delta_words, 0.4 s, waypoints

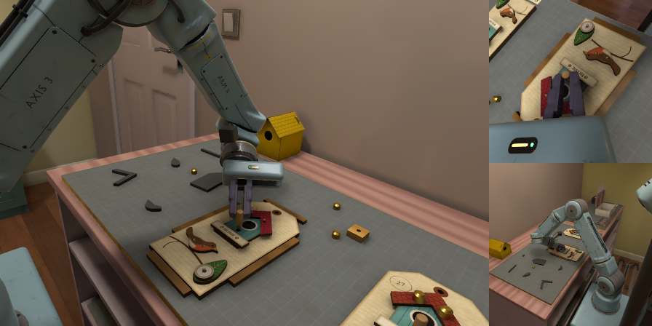R 6 273 428, 1 52 -85, -100 0 -1, 10. Base. Camera 332, 3 40 91, 100 -7 0

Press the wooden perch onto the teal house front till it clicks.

R down 3 tipaway 0 close 10 B500500500
